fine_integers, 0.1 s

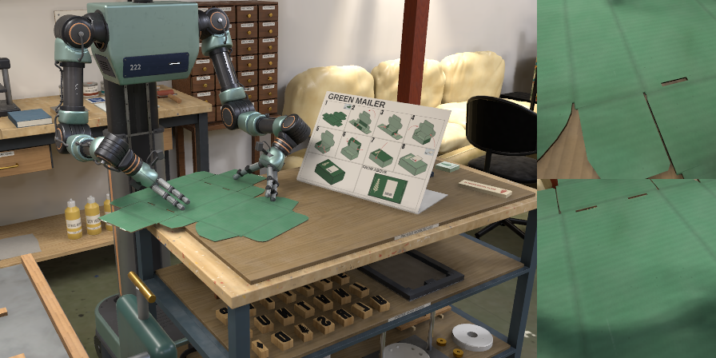R 423 -113 19, 4 71 -71, 100 -5 1, 126, tips 0 -102 126, 12 101 129, -12 103 128. L 510 99 19, -3 -71 -71, -100 5 -1, 126, tips 0 102 126, 12 -102 129, -12 -103 128. Base. Camera 1881 -806 636, -77 55 -33, 58 82 0
42316,-11342,1933,-18087,-17279,-7599,12610,0,-10213,12562,1152,10149,12910,-1152,10321,12778,50992,9924,1916,17053,-18078,7180,12610,0,10216,12571,1152,-10202,12873,-1152,-10290,12803,0,0,0

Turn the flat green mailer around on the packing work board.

40040,-10943,1276,-18106,-16886,-7111,12610,0,-10228,12547,1152,10217,12829,-1152,9624,13276,52907,8454,1251,17134,-17691,6652,12610,0,10232,12555,1151,-10231,12849,-1152,-10207,12894,-2,4,-4
